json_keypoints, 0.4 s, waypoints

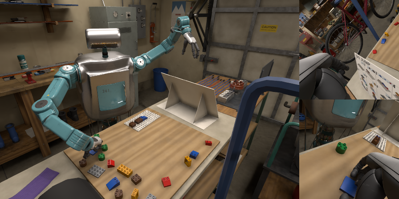R 472 -244 9, -22 -12 -97, -46 89 0, 27, tips 16 18 107, 16 75 108, 7 44 74. L 347 478 407, 0 0 -100, -100 0 0, 96, tips 15 12 123, 21 -106 124, 4 -106 125. Base. Camera 1198 -352 657, -76 47 -45, 52 85 1
{"right": {"points": [498.5, -230.0, 124.6, 482.4, -264.8, 8.5, 460.8, -223.6, 8.5], "thumb": [16.4, 18.1, 106.5], "index": [16.5, 75.4, 107.8], "middle": [6.6, 43.8, 74.1]}, "left": {"points": [346.2, 478.1, 527.5, 288.8, 478.1, 407.2, 404.8, 478.0, 407.7], "thumb": [15.1, 12.0, 123.1], "index": [21.2, -105.6, 124.2], "middle": [4.1, -106.2, 125.3]}, "base": [0.0, 0.0, 0.000]}

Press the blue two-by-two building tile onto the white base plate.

{"right": {"points": [498.6, -229.9, 124.2, 480.4, -261.0, 8.2, 462.8, -227.4, 8.2], "thumb": [16.4, 23.1, 106.5], "index": [16.6, 67.2, 107.7], "middle": [6.6, 43.9, 74.1]}, "left": {"points": [346.3, 478.2, 527.1, 289.1, 478.1, 406.7, 405.1, 478.1, 407.5]}, "base": [0.0, 0.1, 0.000]}
